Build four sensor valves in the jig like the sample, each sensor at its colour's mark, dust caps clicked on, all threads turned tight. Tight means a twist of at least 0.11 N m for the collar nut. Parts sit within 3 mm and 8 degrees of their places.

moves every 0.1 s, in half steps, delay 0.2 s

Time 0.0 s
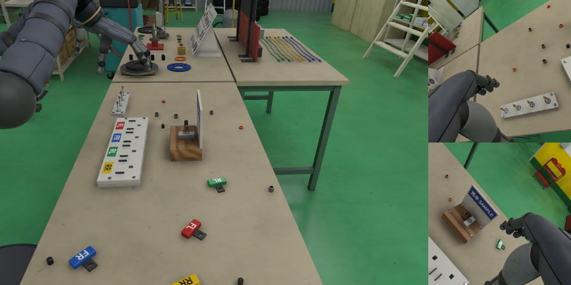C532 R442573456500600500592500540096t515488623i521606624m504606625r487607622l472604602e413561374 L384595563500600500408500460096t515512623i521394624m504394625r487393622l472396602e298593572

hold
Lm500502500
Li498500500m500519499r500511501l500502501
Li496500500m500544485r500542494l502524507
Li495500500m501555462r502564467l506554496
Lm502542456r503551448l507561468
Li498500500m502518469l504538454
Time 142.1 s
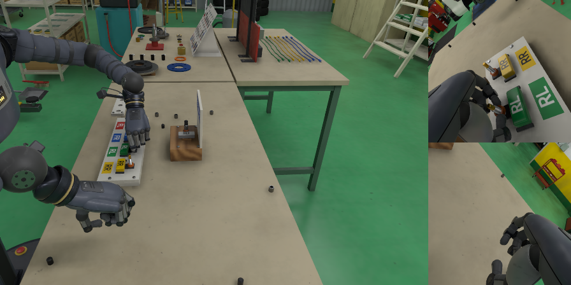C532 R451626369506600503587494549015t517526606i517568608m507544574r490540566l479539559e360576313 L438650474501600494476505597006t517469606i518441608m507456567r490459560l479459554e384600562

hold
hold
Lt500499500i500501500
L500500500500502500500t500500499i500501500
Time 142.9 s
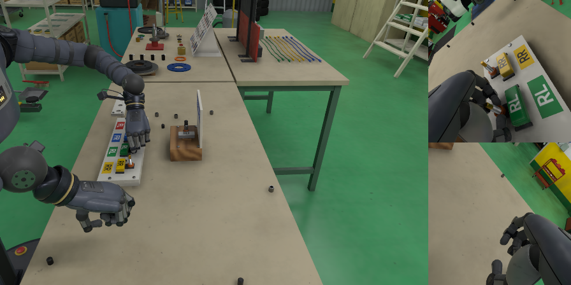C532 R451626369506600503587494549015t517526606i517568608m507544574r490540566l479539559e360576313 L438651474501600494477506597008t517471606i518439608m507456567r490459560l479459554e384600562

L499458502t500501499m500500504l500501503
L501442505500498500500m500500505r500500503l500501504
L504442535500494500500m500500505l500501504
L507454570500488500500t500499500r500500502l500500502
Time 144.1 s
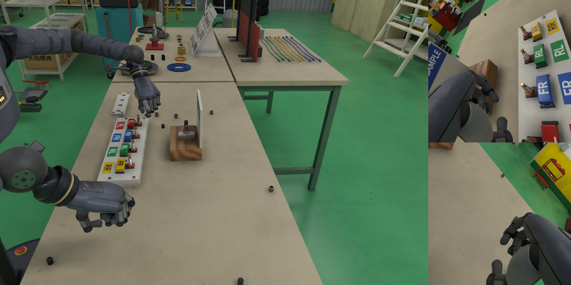C532 R451626369506600503587494549015t517526606i517568608m507544574r490540566l479539559e360576313 L442636514503600495445505584014t517474606i517432607m507456574r490460565l479461560e364590579

L509522608500470500500
L509530604500472500500
L507540591502476501500
L507544577503482499500
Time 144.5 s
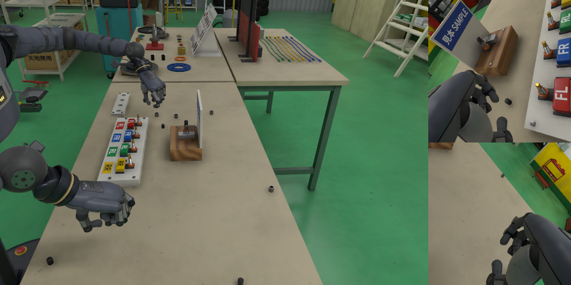C532 R451626369506600503587494549015t517526606i517568608m507544574r490540566l479539559e360576313 L444640537504600495428506569014t517473606i517432607m507456574r490460566l479461560e353588583

L506538555501488498500
L502528534500494500500
L501514514
hold
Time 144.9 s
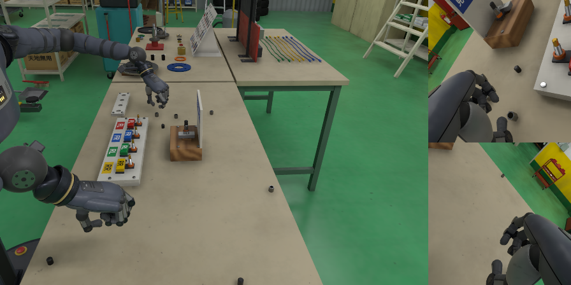C532 R451626369506600502587494549015t517526606i517568608m507544574r490540566l479539559e360576313 L445648552504600496420506560014t517473606i517432607m507456574r490460566l479461560e348590584

L500500500
hold
L500500500501494498500
L499506497501474498500e490486505
L499512495501456498500
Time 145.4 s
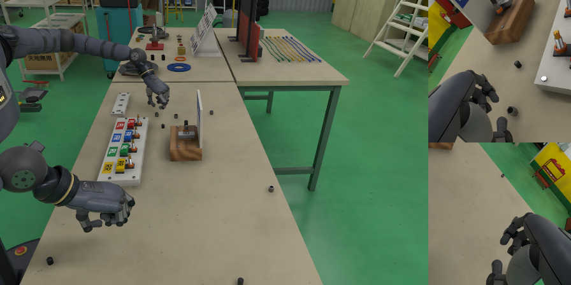C532 R451626369506600503587494549015t517526606i517568608m507544574r490540566l479539559e360576313 L445649553504600497420505559014t517473606i517432607m507456574r490460566l479461560e348591584

L498516492500452500500
L497520493500454500500
L499524495500462500500
L500522496498470499500
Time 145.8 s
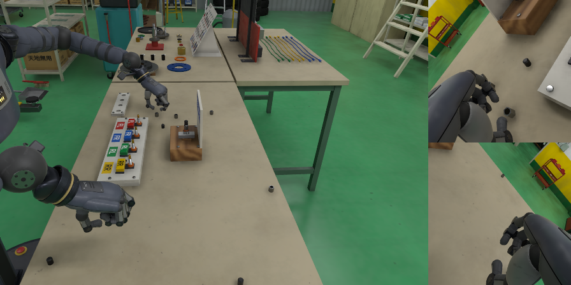C532 R451626369506600503587494549015t517526606i517568608m507544574r490540566l479539559e360577313 L445652552505600499406505533014t517473606i517432607m507456574r490460566l479461560e346589585

L500518496498482499500
L498514499
L500508500
hold
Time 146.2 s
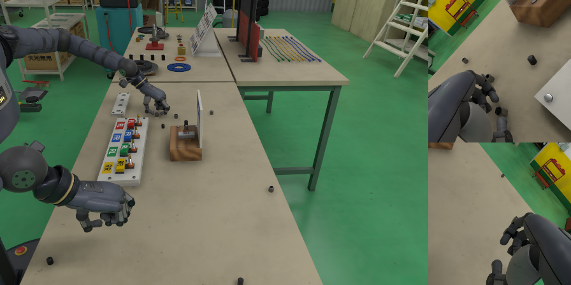C532 R451626369506600502587494549015t517526606i517568608m507544574r490540566l479539559e360577313 L445657551506600499401506515014t517473606i517432607m507456574r490460566l479461560e346591584

L500500500
hold
Lt500496500i500504500
Lt500495500
Li500505500
Li500505500
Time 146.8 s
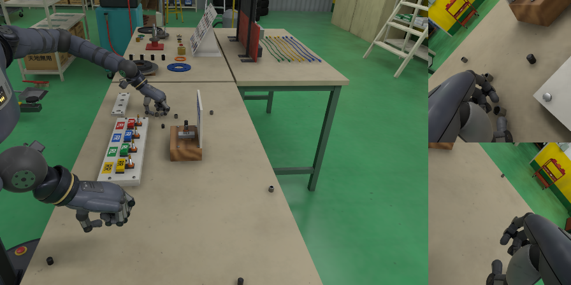C532 R451626369506600503587494549015t517526606i517568608m507544574r490540566l479539559e360577313 L445657551506600499401506515013t517473606i517433607m507456574r490460566l479461560e346591584

hold
Lt500499500i500505500
Lt500498500i500505500
Lt501497500i501505500
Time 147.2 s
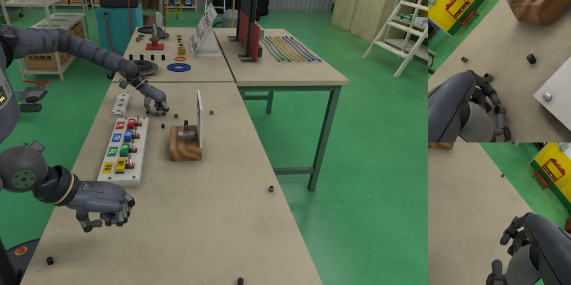C532 R451626369506600502587494549015t517526606i517568608m507544574r490540566l479539559e360577313 L445657551506600499401506515006t517468606i518439608m507456574r490460566l479461560e346591584

Lt500500499i500501499
Lt501498498i501502498m500500499r500500499l500500499
Lt501495497i501504496m500500497r500500497l500500497
Li501505497l501500497
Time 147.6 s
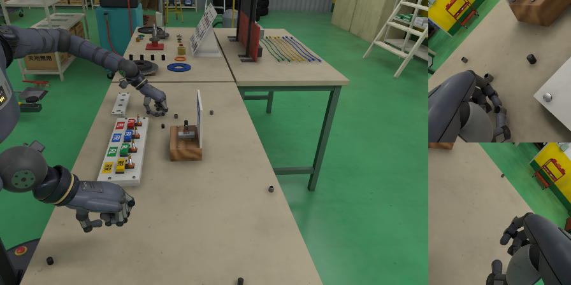C532 R451626369506600503587494549015t517526606i517568608m507544574r490540566l479539559e360577313 L445657551506600499401506515004t517468607i518442608m507456574r490460566l479461560e346591584

L500498500t500495498i501506497m500500497r500500497
L500492500m500500497r500500497l501499497
L500484500m500500497
L500472500500502500500i501507497m500500497r500500497
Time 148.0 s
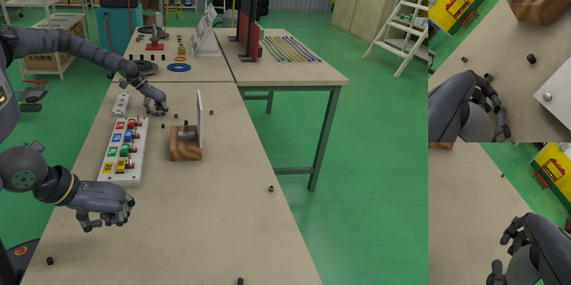C532 R451626369506600502587494549015t517526606i517568608m507544574r490540566l479539559e360577313 L445657551506600499401506515003t518467606i519441607m507456570r490460562l479461557e346591584

L499460497500506500500m500500497r500499497l500500498
L496444491500514500500
L493434481502522501500m500500497r500499498l500500498
L487430459500528500500
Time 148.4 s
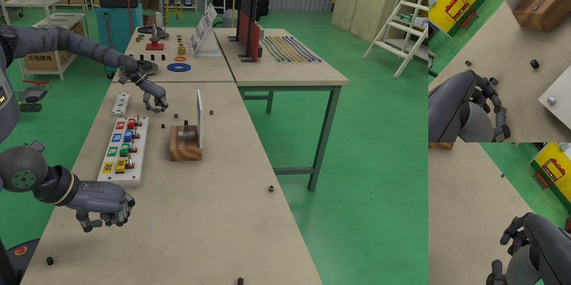C532 R451626369506600502587494549015t517526606i517568608m507544574r490540566l479539559e360577313 L445650551506600499402506518003t518467606i518442608m507456566r490459559l479460554e345588585

L478438437500532500500m500499498r499499498l500499499
L472462419500536500500
L469486413500536500500
L470502416499530502500m500500499r500499499l500499499
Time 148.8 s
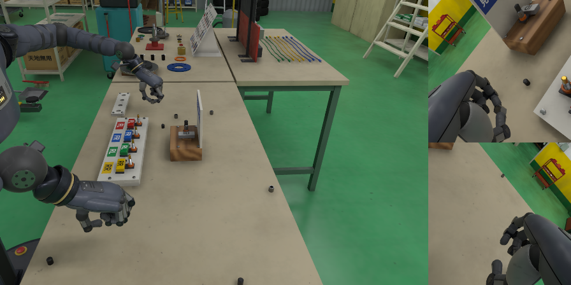C532 R451626369506600502587494549015t517526606i517568608m507544574r490540566l479539559e360577313 L442638543506600498407506536003t518467606i518442608m507456564r490459557l479460552e344585585

L474506428499522502500e519502495
L481508446499514502500
L489506465500508500500
L492506483500504500500
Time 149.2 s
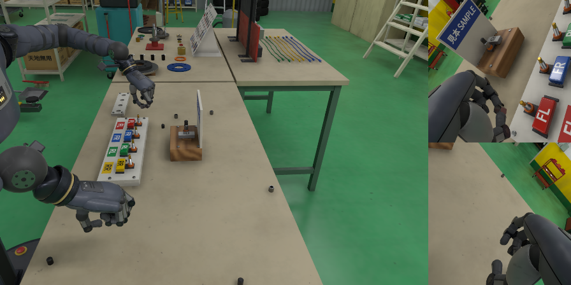C532 R451626369506600502587494549015t517526606i517568608m507544574r490540566l479539559e360576313 L436636525505600497417506555003t518467606i518442608m507455563r490458556l478459551e347586585

hold
hold
hold
L499506497499500502500
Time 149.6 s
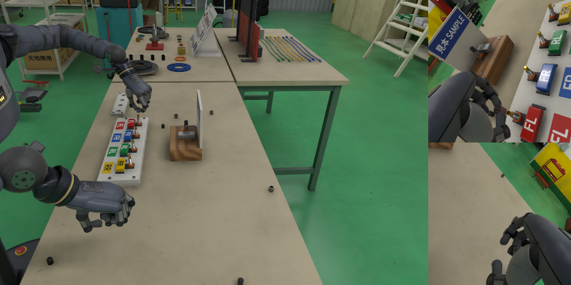C532 R451626369506600502587494549015t517526606i517568608m507544574r490540566l479539559e360576313 L434637521505600497419506559003t518467606i518442608m507455563r490458556l478458551e349586584

L499514495
L498518496
L498518499
L500520500
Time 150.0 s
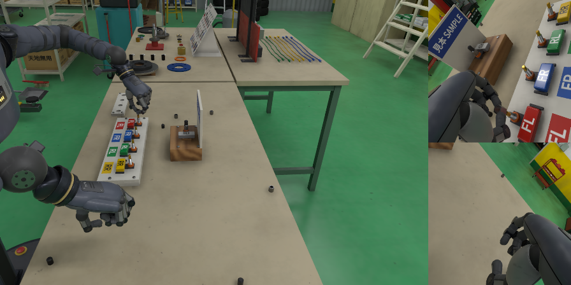C532 R451626369506600503587494549015t517526606i517568608m507544574r490540566l479539559e360576313 L434639520504600497419505559003t518467606i518442608m507455563r490458556l478458551e349587584

L500520500
L500522500
L498522499
L498518499
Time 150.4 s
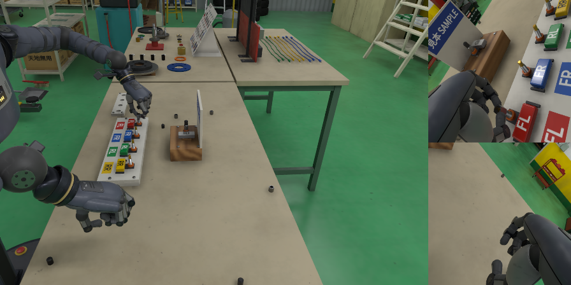C532 R451626369506600503587494549015t517526606i517568608m507544574r490540566l479539559e360576313 L433644520504600497419505559003t518467606i518442608m507455563r490458556l478458551e349588584

L500512500
L500508500
hold
hold
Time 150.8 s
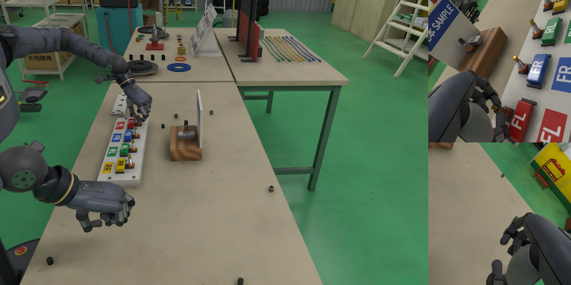C532 R451626369506600502587494549015t517526606i517568608m507544574r490540566l479539559e360576313 L433647520504600497419505559003t518467606i518442608m507455563r490458556l478458551e349590584

L500502500500522500500
L502502501500544500500t500493496i502509495r500499500
L503502499498562499500t500492496i502510495
L501502498498572499500
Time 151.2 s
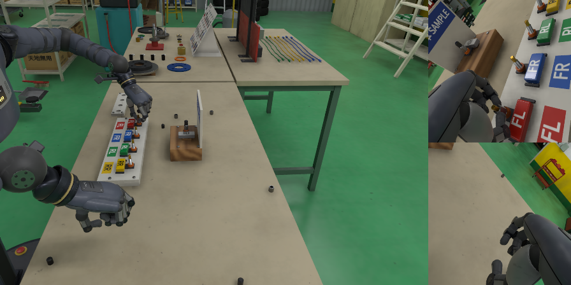C532 R450626369506600503587494549015t517526606i517568608m507544574r490540566l479539559e360576313 L433647520504600497426505567003t518466606i518442608m507455563r490458556l478458551e349590584

L501502498500582500500
L501502498500592500500
L502502497499596502500e580512465
L500502496499598502500
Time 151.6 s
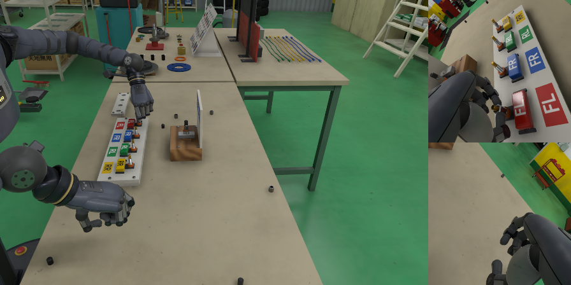C532 R450626369506600502587494549015t517526606i517568608m507544574r490540566l479539559e360576313 L433647519502600495480506598003t518466606i519442608m507455563r490457556l478458551e360593580

L499502497500598500500
L499502497500598500500
L499502497502598501500e582494442
L499502497502600501500
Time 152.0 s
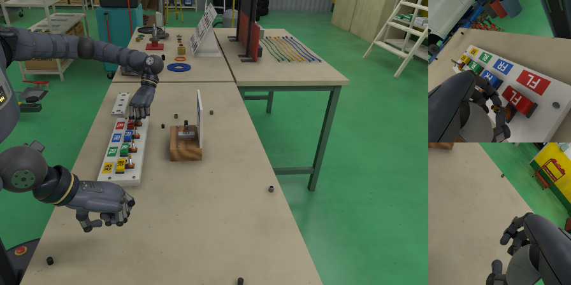C532 R451626369506600502587494549015t517526606i517568608m507544574r490540566l479539559e360576313 L433647519498600494540506591003t518466606i519442608m507455563r490457556l478458551e373594573

L498502499502600501500e569474444
L498502499502598501500e563442452
L498500499502588501500e555430456
L498500499502572501500e538438465
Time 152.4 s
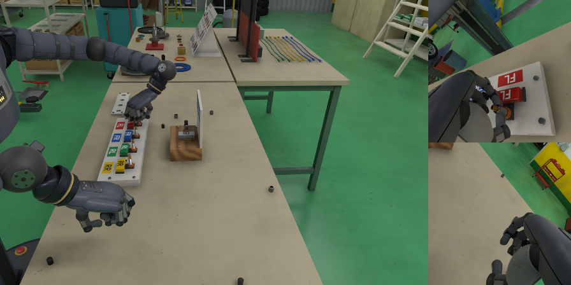C532 R451626369506600502587494549015t517526606i517568608m507544574r490540566l479539559e360576313 L433647519495600497594506534003t518466606i519442608m507455563r490457556l478458551e392588559

L500500500500548500500e524460477
hold
hold
hold
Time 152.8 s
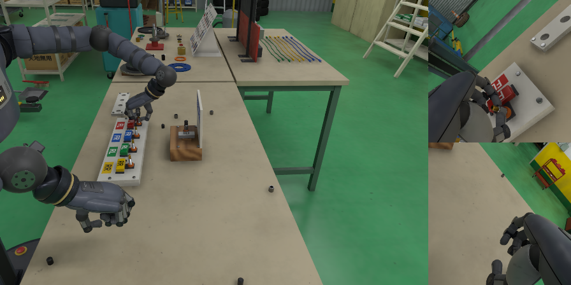C532 R451626369506600503587494549015t517526606i517568608m507544574r490540566l479539559e360577313 L432647519494600500600506498003t518466606i519442608m507455563r490457556l478458551e397580554

L500502500
hold
Lt500496499i500505498
Lt500501500i500500501
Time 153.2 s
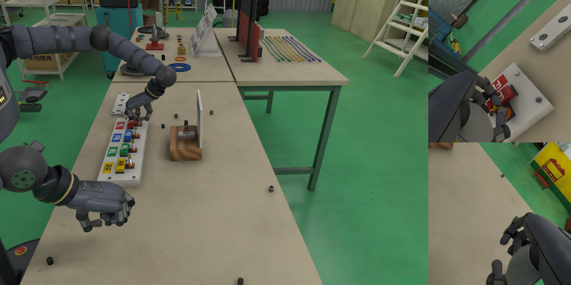C532 R451626369506600503587494549015t517526606i517568608m507544574r490540566l479539559e360577313 L432647519494600500600506498003t518466606i519442608m507455563r490457556l478458551e397580554

L500500500500486500500t500502500i500498500
L502500501500462500500t500503501i500497500
L502502501500436500500t500504501i500496499e480504525
L502500501500414500500t500504500i499494499m500501503r500502502l500501502
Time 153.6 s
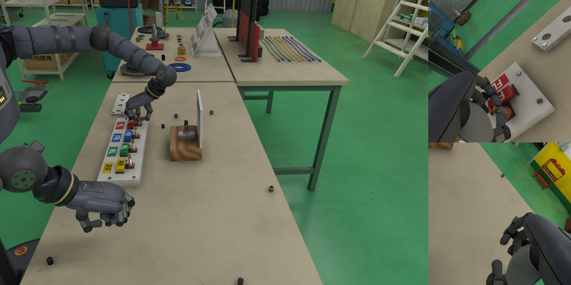C532 R451626369506600503587494549015t517526606i517568608m507544574r490540566l479539559e360577313 L432647518494600499599506511006t518468606i519440608m507455563r490457556l478458551e396580555

L502500504500400500500m500501507r500503504l500501503
L501500503498396499500t500501499m500502507r500502507l501503504e435504564
L501498503498396499500m500500506l501501505
L501498503500396500500m499500505r500500504
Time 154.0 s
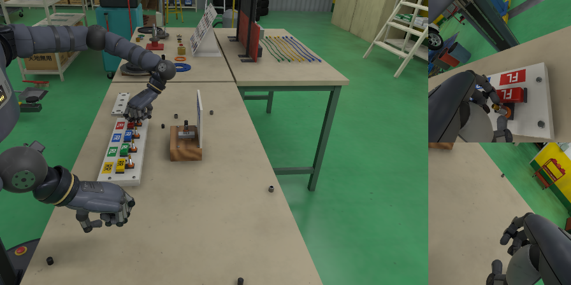C532 R451626369506600503587494549015t517526606i517568608m507544574r490540566l479539559e360576313 L433648519495600497576506565012t518472606i518434607m507457567r490459559l478459553e390582562

L501498503498396499500r500500502l500500503e412492559
L501498503498396499500r500500502
L500498504498402499500r500500502l500500502
L499500502498408499500i500501500m500499501e431474533
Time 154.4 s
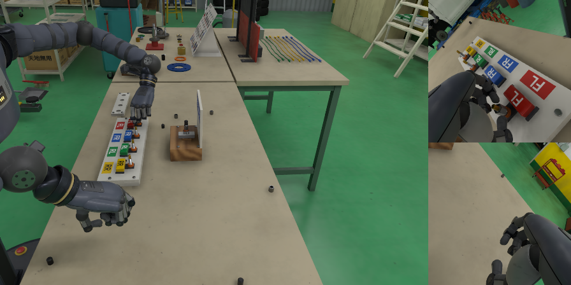C532 R451626369506600503587494549015t517526606i517568608m507544574r490540566l479539559e360576313 L434647519499600495510505599012t518472606i518434607m506457573r490460564l479461558e373581575

L499500502498418499500e451460522
L498498499499434497500e470454510
L498498499501448498500e486452503
L497498501500456500500e499452497
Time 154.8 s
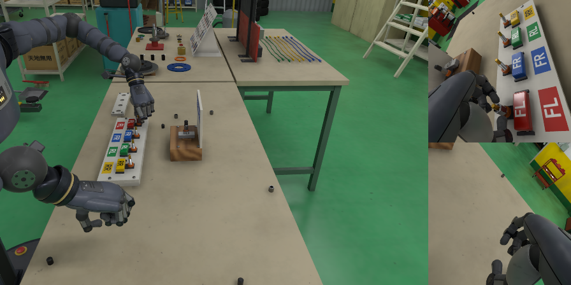C532 R451626369506600503587494549015t517526606i517568608m507544574r490540566l479539559e360577313 L434647520502600495448506586012t518472606i518434607m506456574r490460566l478461559e359575582

L499500502500456500500
L499498502500456500500
L496502500499456502500
L497500501500454500500
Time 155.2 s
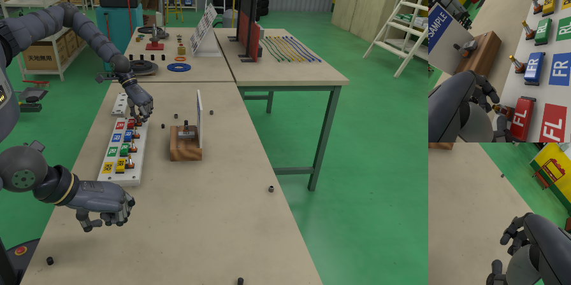C532 R451626369506600503587494549015t517526606i517568608m507544574r490540566l479539559e360576313 L433647520504600497423506564012t518472606i518434607m506456574r490460566l478461559e358566582

L499500502500452500500
L501500503500450500500
L500500500500434500500
L500500500501416498500e539530486
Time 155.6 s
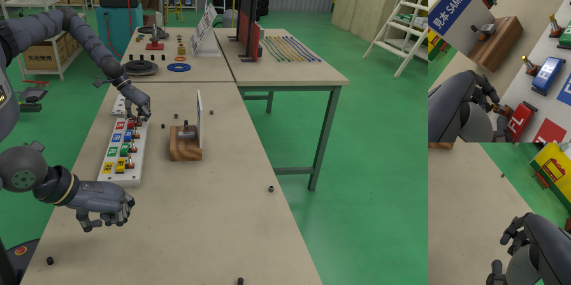C532 R451626369506600502587494549015t517526606i517568608m507544574r490540566l479539559e360576313 L433647520505600498406505534012t518472606i518434607m506456574r490460566l478461559e356570583

L500498500501404498500
L498498499500398500500e588524460
L498500496500396500500
L498502499502398501500e599526438
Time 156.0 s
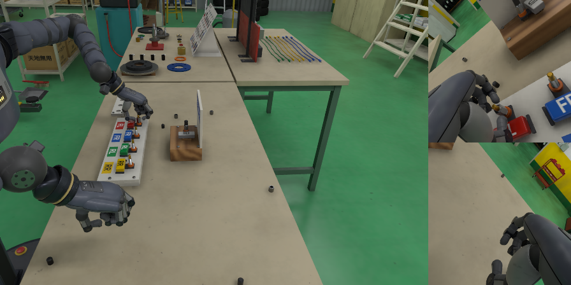C532 R451626369506600502587494549015t517526606i517568608m507544574r490540566l479539559e360576313 L433647521506600501404506473012t518472606i518434607m506456574r490460566l478461559e363576581

L497502498502412504500
L497500498502432504500
L497500498502458501500
hold
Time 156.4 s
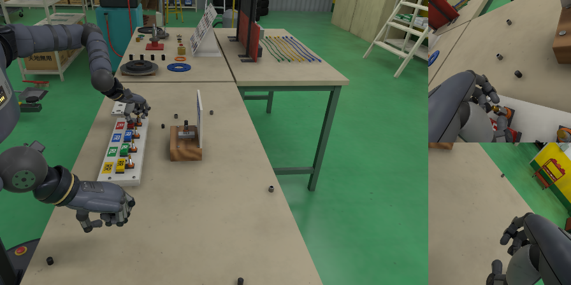C532 R451626369506600502587494549015t517526606i517568608m507544574r490540566l479539559e360576313 L432647520504600504442505419012t518472606i518434607m506456574r490460566l478461559e381582570

hold
hold
Lt500498500i500502500
Lt500495500i500504500
Li500505500
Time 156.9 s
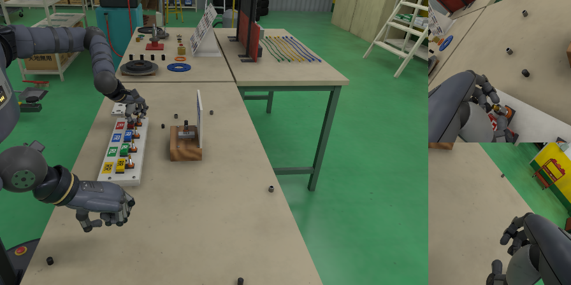C532 R451626369506600502587494549015t517526606i517568608m507544574r490540566l479539559e360576313 L432647520503600505453506412012t518472606i518434607m506456574r490460566l478461559e385584567

L500500500499504502500i501505500
L502500501499522502500t500498500i501505500e488484512
L502500501500546500500i501505500
L502500501500574500500t500502500i500501500
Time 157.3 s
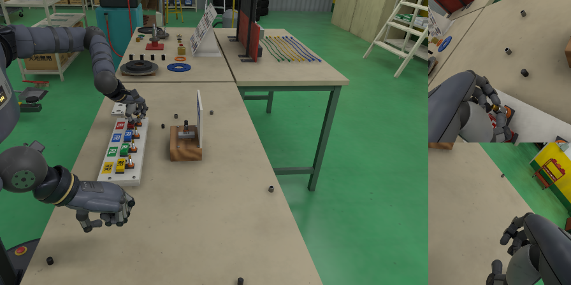C532 R451626369506600503587494549015t517526606i517568608m507544574r490540566l479539559e360576313 L432647520503600504450505413005t518467606i518440608m506456574r490460566l478461559e385584567

L502500501500594500500t500498498i500503497m500500498r500500499l501500499e421470557
L501500503500602500500t501493496i501506495m500500497r500500497l501500497
L500500500498604499500t500491496i501507496m500500497
L502500501498602499500t500491496i502509496m500500497r500500497e413474538
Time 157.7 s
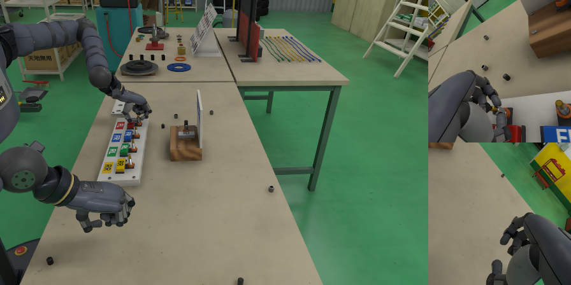C532 R451626369506600503587494549015t517526606i517568608m507544574r490540566l479539559e360577313 L433647520504600503411505454004t518468606i518441607m506456573r490460565l479461559e374578575

Re501488498 L502500501498598499500m500500497r500500497l500500498e440460522
L502500501498580499500m500500497l500500498
L502500501498560499500m500500497r500500497l500499498
L502500501497548501500m500500497r500500497l501499498e506462494
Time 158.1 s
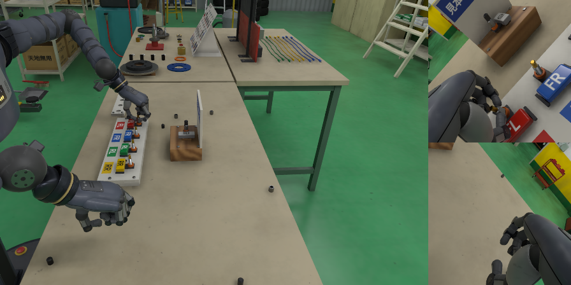C532 R450626369506600502587494549015t517526606i517568608m507544574r490540566l479539559e360575313 L433647520505600499403505525003t518467606i519441607m506456569r490460561l479461556e358572583

Re500506500 L502500501497546501500
L502500501498544499500t502491495m500500497r500499497l500499498e519462488
L504500500501540498500e509494496
L503500499500540500500
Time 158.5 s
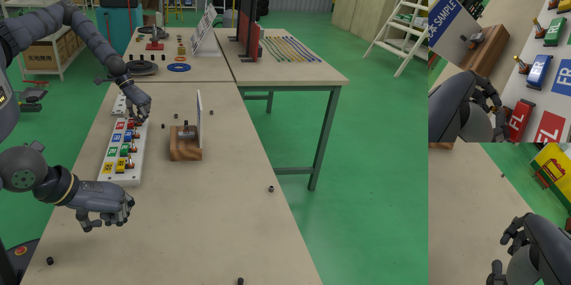C532 R451626369506600503587494549015t517526606i517568608m507544574r490540566l479539559e360576313 L433647520504600496418505558003t517467606i520442607m506456566r490460559l479460553e358564582

L501500498500540500500m500499498r499499499l500499499e496544507
L501500498500540500500
L500500500500544500500t501493496i500507497r500499499
L499500497500564500500t501492495i500508496r500498499
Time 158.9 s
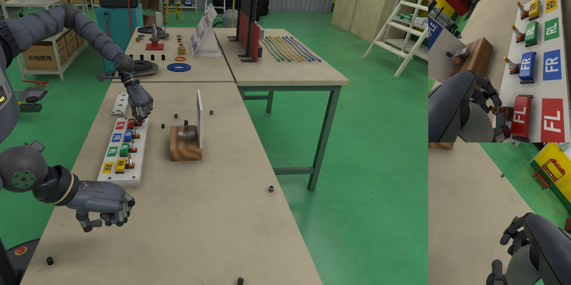C532 R451626369506600502587494549015t517526606i517568608m507544574r490540566l479539559e360576313 L433647520503600496438505578003t518467606i520442608m506455563r490458557l478458552e359567582

L499500497498582499500t501492496
L499500497497594501500t501491495e568526469
L500500496500600500500
L500500496500604500500e588510448
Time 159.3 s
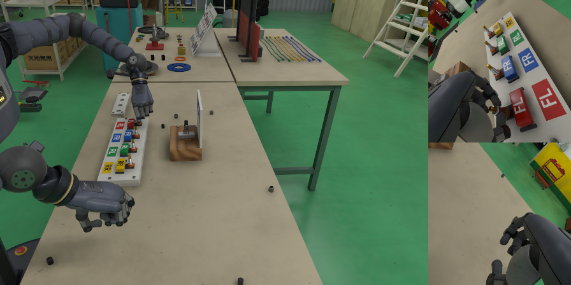C532 R451626369506600502587494549015t517526606i517568608m507544574r490540566l479539559e360576313 L433647520501600494483506598004t518467607i518442608m506455563r490457556l478458551e364575581

L499502497500604500500
L499500497502606501500e585504435
L497500498502606501500
L497500498503604499500e568492434
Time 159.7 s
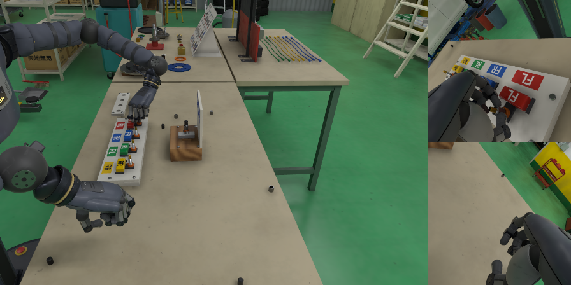C532 R451626369506600502587494549015t517526606i517568608m507544574r490540566l479539559e360576313 L433647519497600494555507583004t518467606i518442608m506455563r490457556l478458551e381578571

L497500498503604499500
L497500501504590500500
L499502502504570500500e529490464
L499500502503542499500
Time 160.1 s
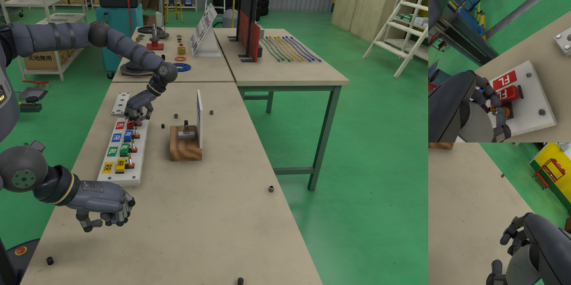C532 R451626369506600502587494549015t517526606i517568608m507544574r490540566l479539559e360575313 L432647518494600497597506523004t518467606i518442608m506455563r490457556l478458551e394577558

L499500502
hold
hold
Lt500492496i501507497
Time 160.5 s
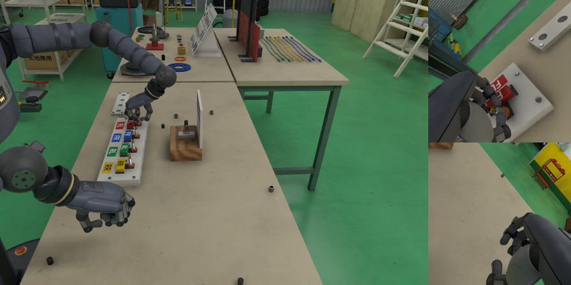C532 R451626369506600502587494549015t517526606i517568608m507544574r490540566l479539559e360576313 L432647519494600499600506498004t518467606i518442608m506455563r490457556l478458551e398576553

L499500502502496501500t500497499i500503499
L502500501500476500500t500501500i500499500
L502500501500452500500t501502500i500498500
L502500501500426500500t501504501i500497500e472504534
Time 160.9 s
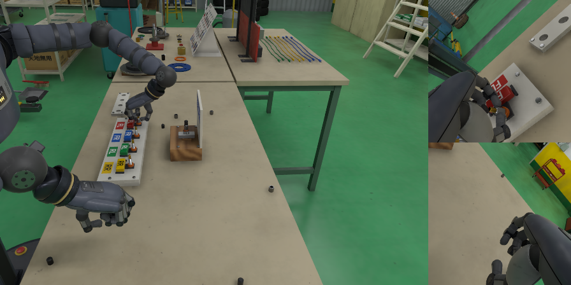C532 R451626369506600503587494549015t517526606i517568608m507544574r490540566l479539559e360576313 L432647519494600500600506501004t518467607i518442608m506455563r490457556l478458551e398576553

L501500503500408500500t500505501i499496500
L501500503500398500500t499503500i499495500m500501504r500502504l500502502
L502500501500396500500t499501499m500502507r500501503l500501503e433506564
L502500501500396500500m500501508r500502507l501502505
